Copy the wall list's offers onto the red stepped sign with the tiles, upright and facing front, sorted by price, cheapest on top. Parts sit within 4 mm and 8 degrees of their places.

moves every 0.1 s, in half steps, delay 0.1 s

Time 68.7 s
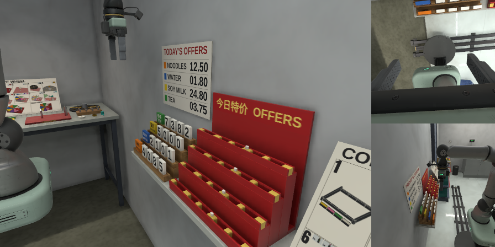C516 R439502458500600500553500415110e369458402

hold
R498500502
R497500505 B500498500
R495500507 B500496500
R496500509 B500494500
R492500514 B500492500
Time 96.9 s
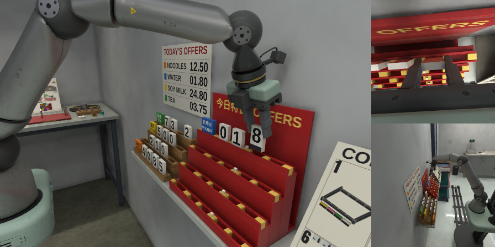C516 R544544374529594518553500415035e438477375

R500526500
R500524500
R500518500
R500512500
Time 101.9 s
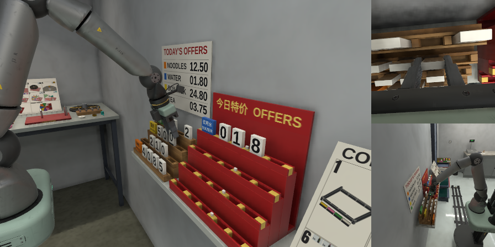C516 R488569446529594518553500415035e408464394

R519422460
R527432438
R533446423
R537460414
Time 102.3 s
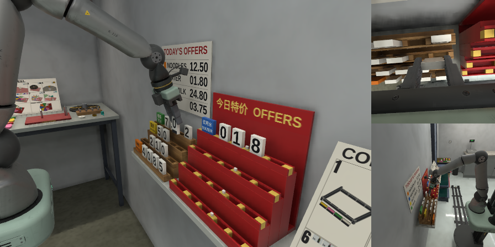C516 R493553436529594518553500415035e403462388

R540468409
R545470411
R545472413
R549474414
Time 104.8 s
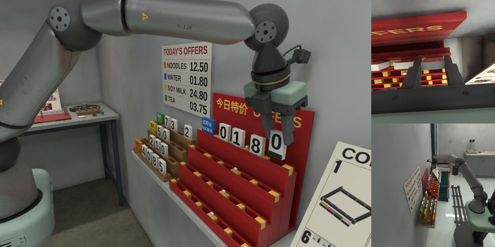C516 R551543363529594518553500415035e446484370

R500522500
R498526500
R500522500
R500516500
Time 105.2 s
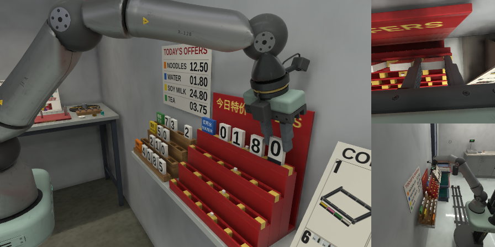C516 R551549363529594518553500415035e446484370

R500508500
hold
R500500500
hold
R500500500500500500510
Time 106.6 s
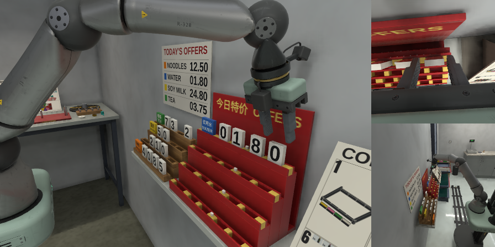C516 R551537364529594518553500415044e444482370

R456458573500500500522
R447482587
R445496589
R445506589
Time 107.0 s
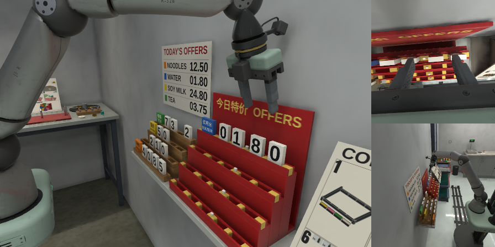C516 R542529377529594518553500415066e435475376

R445510589
R443510590
R445510589
R445508591
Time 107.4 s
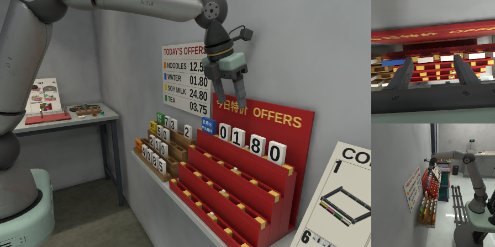C516 R528531400530594518553500415066e420467383

R445508591
R443510590
R445510589
R445510589
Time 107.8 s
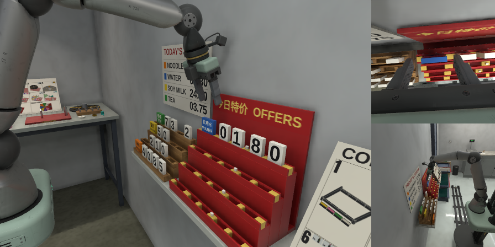C516 R517533417529594518553500415066e413464386

R445510589
R445510589
R445510589
R443510590
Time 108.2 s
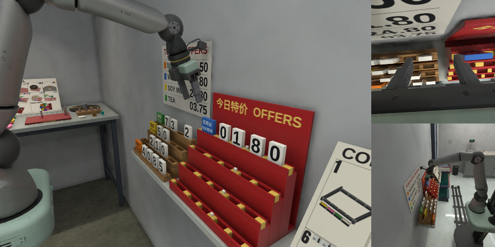C516 R505535437529594518553500415066e407463389

R445508589
R445508589
R445510589
R445510589
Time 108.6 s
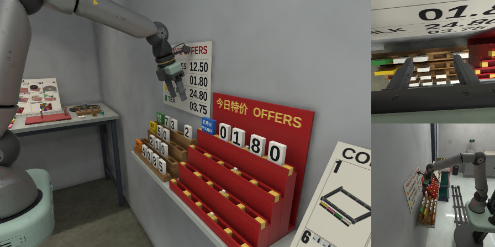C516 R492537457529594518553500415066e404463394

R445512589
R445520589
R448532583
R458554569e502514544
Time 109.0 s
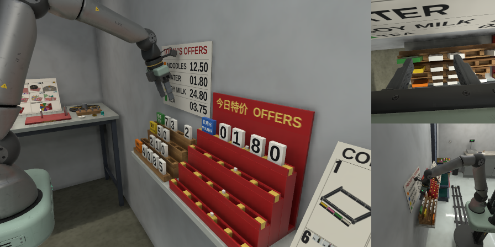C516 R478541479529594518553500415066e404465403

R468572550e504516542
R483578528e510514533
R495574507e512512522
R500558500e511510516
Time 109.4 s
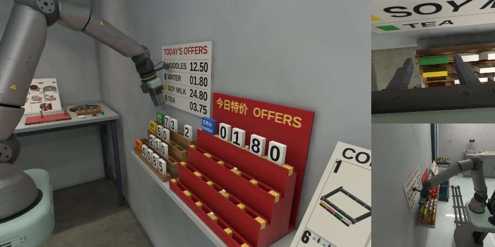C516 R473554488529594518553500415066e405468409

R500540500e508508511
R500518498e503504506
hold
R500500500
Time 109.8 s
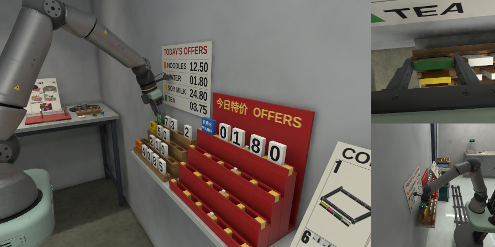C516 R473564488529594518553500415066e406469412

hold
R502500500500500500482
hold
hold
hold
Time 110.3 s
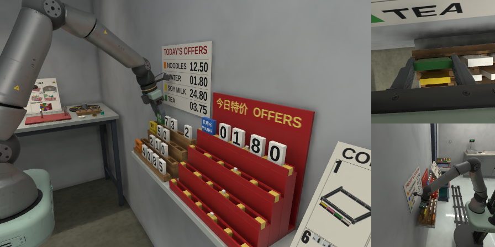C516 R473564488529594518553500415057e406469412

R500496500
R500474500
R500448500
R501424494
R507414484
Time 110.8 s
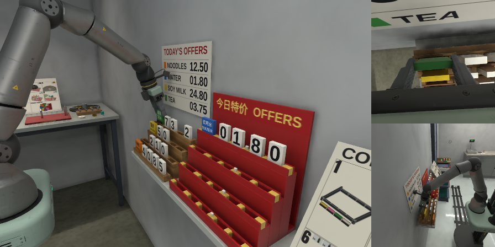C516 R473558488529594518553500415057e405468410

R521430458
R534456431
R541480413
R542494409
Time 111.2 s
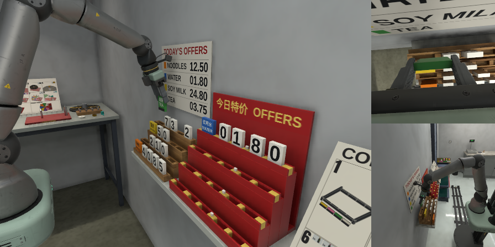C516 R477543479529594518553500415057e403465402

R544504409
R544510409
R544510409
R544510409
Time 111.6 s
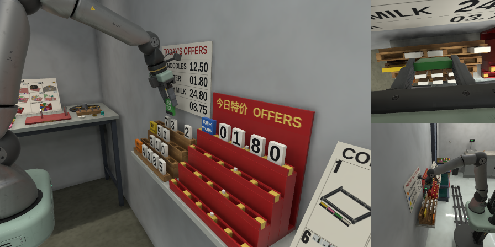C516 R488544456529594518553500415057e402462392

R544510409
R542510409
R542510409
R543510411
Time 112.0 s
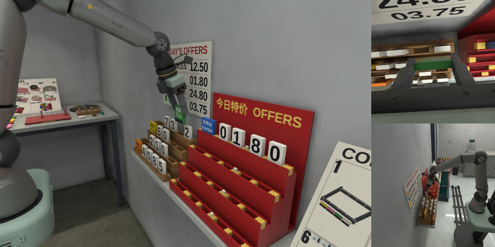C516 R497546438529594518553500415057e403462389

R543514411
R541518413
R535526427
R528532444
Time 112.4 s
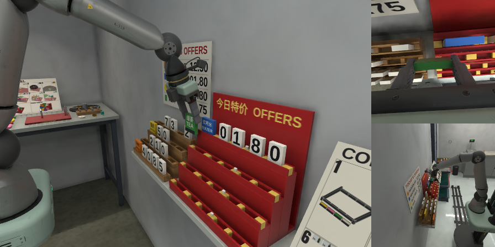C516 R508550417529594518553500415057e409463385

R518532464
R509528482
R501516494
hold
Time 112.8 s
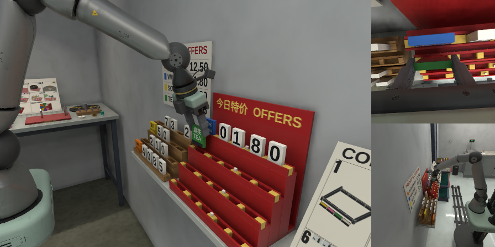C516 R511556410529594518553500415057e412464385

hold
hold
R502508502
R502516502
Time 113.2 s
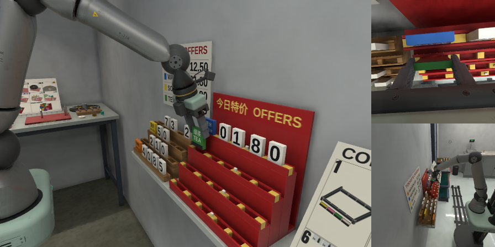C516 R511556410529594518553500415057e412464385

R502524500
R500526500
R500524500
R498516500
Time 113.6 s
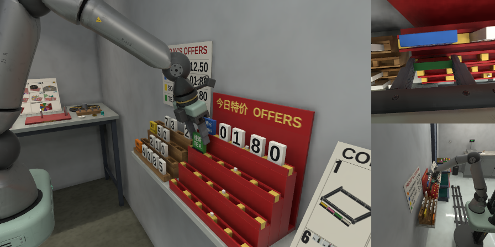C516 R511562410529594518553500415057e415465386

R500508500
hold
hold
R500502500500500500510
R500502500500500500508
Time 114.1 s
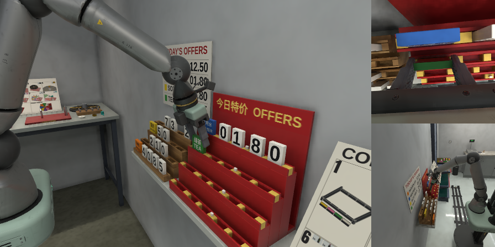C516 R511563410529594518553500415057e415465386

hold
hold
R500494500
R500474500
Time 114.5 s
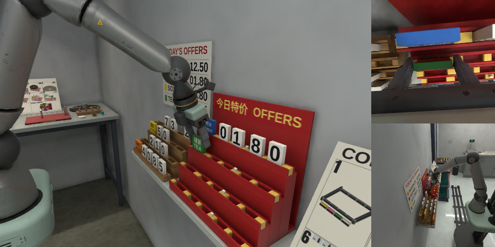C516 R511563410529594518553500415065e415465386

R500450502
R495428505
R488418512
R466440535
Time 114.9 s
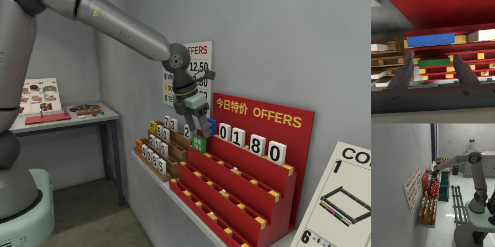C516 R511553410529594518553500415065e411464385

R446476559500500502478
R435506569
R435524569
R437534568
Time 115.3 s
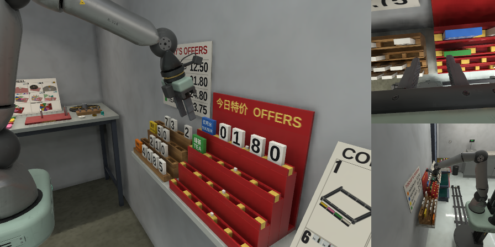C516 R500546421529594518553500415043e402461384

R437542566
R442552559
R449562554
R464576539
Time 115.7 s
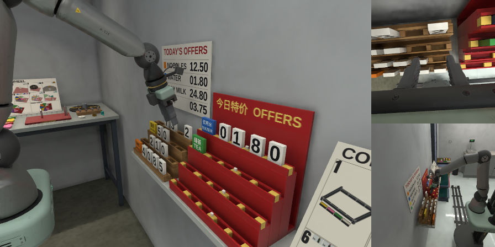C516 R486555436529594518553500415043e398460386

R480586522
R491582508
R496570503
R498552500
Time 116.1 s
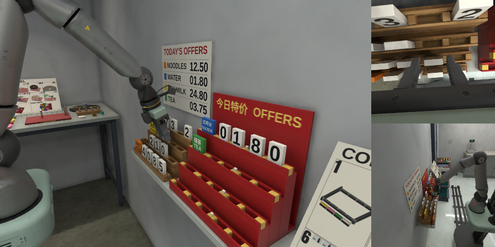C516 R481575441528594518553500415043e406463393

R500536500
R500518498
hold
hold
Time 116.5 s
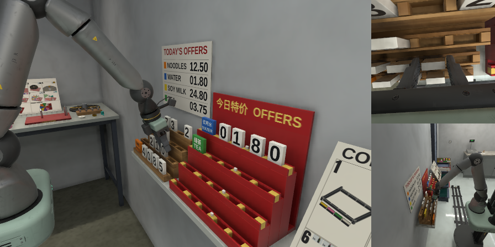C516 R481582441529594518553500415043e408464395

hold
R500500500500500500483
hold
hold
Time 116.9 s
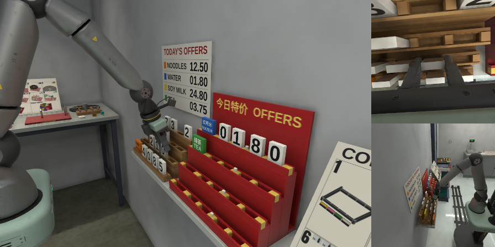C516 R481582441529594518553500415035e408464395

hold
R500484500
R502458500
R500436488
R498422466
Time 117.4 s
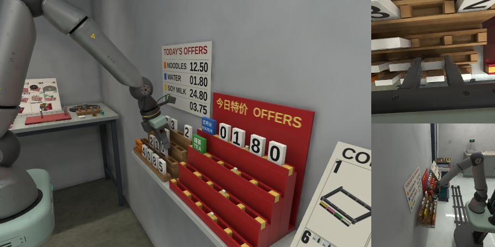C516 R481575441529594518553500415035e404462391

R497426440
R497444415
R503462402
R508472399
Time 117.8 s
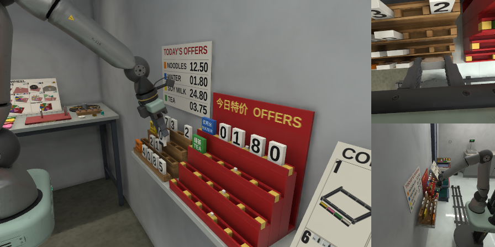C516 R480562429529594519553500415035e395460383

R523476404
R547476412
R570478426498500500500
R585480444
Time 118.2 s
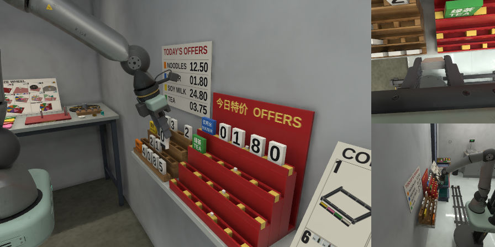C516 R486556408529594519553501415035e391459378

R594480459
R600484470
R595494477
R584506479
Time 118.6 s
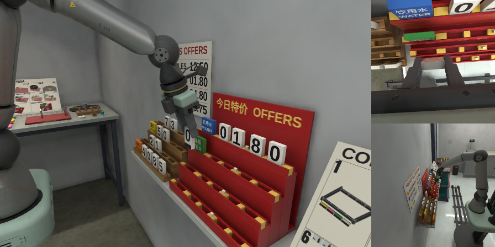C516 R509552397528594518553500416035e411463382

R562516483
R537524489
R516522497
R504510499
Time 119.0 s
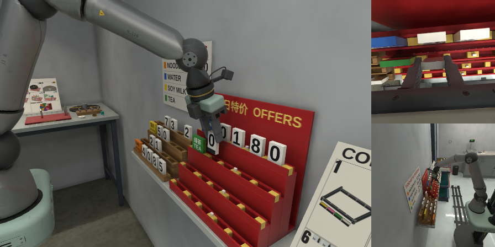C516 R521555394528594518553500415035e420467383

hold
hold
hold
R500508500
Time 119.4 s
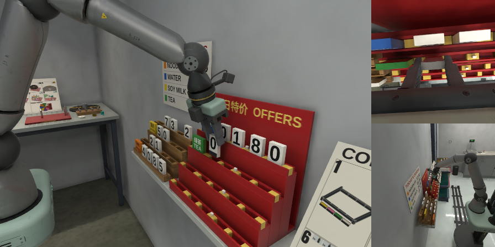C516 R521556394529594518553500415035e420467383

R498516500
R500524500
R500526500
R500524502
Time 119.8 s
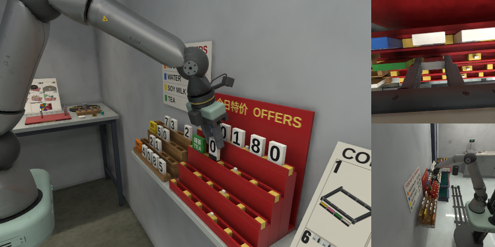C516 R521560394529594518553500415035e422468383

R500516502
R500508500
hold
hold
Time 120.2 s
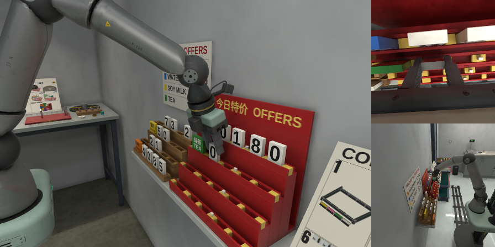C516 R521563394529594518553500415035e423468383

hold
R500500500500500500510
R500500500500500500509
hold
hold
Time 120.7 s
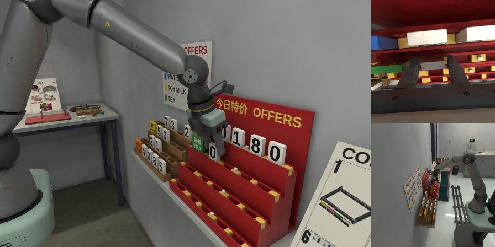C516 R521563394529594518553500415044e423468383

R500486500
R500460500
R497434505
R496414511
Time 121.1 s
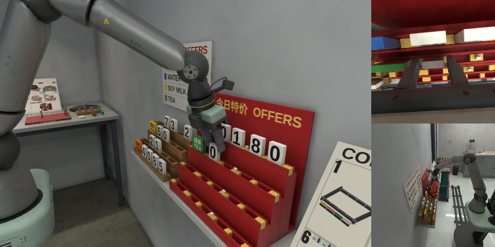C516 R521559394529594518553500415044e421468383

R485416531
R472436560
R462460584
R458478591
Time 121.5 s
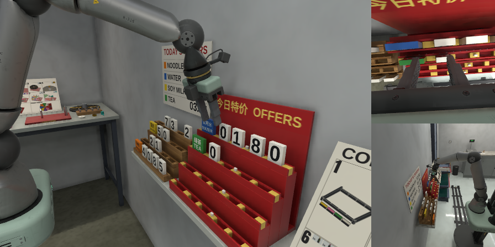C516 R518542402529594518553500415044e413464384

R456490593
R456496595
R457498597
R456498595
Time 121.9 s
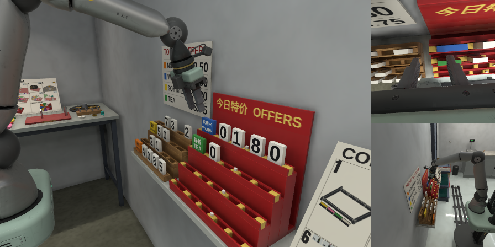C516 R508539422529594518553500415044e406463387

R456498595
R456500595
R456506595
R458516593
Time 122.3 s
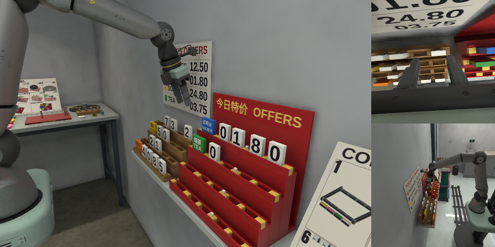C516 R498539443529594518553500415044e404462391

R464538580
R474566558
R486582533
R494580513
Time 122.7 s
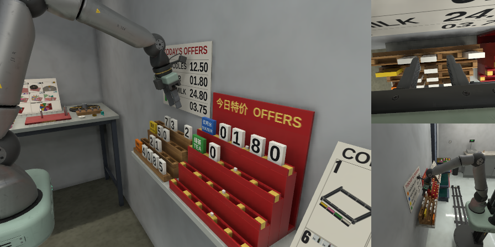C516 R490547461529594518553500415044e405464397

R496566503
R500548498e507506517
R500530498
hold
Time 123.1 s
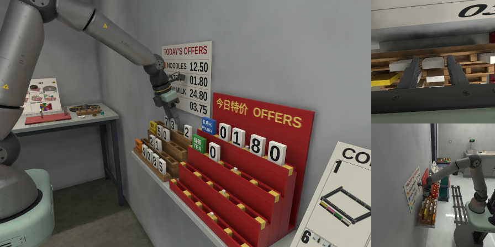C516 R489562462529594518553500415044e408466402

hold
hold
hold
R500500500500500500482
hold
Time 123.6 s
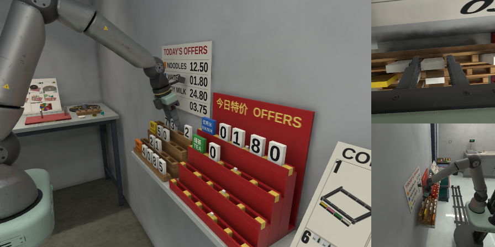C516 R489564462529594518553500415044e408466403

hold
hold
R500484500
R500458500
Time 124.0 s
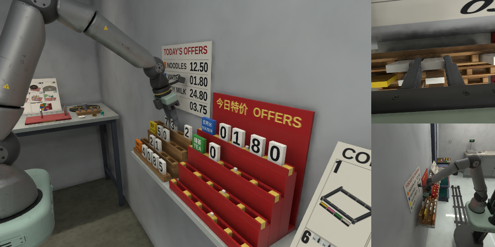C516 R489564462529594518553500415035e408466403

R502434489
R506420468
R512428441
R515450416
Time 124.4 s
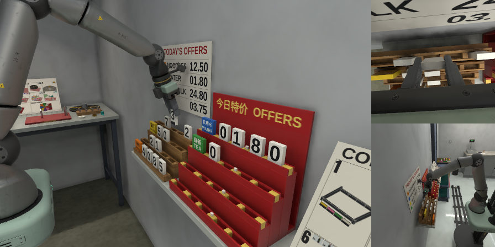C516 R490551459529594518553500415035e405464398

R519472403
R520484397
R525492394
R530494395
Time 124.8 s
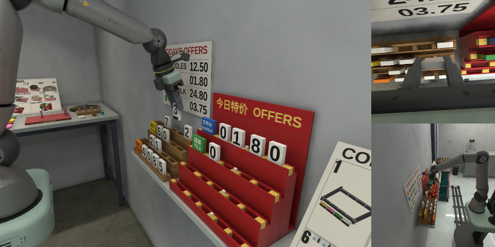C516 R494543438529594518553500415035e400461388

R537494400
R543494403
R550494406
R557494408
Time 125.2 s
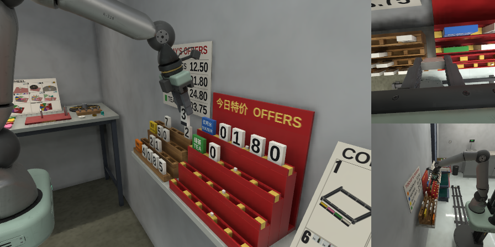C516 R502541416528594518553500415035e401461384

R564496413
R570498416
R571506420500500498500
R567522423
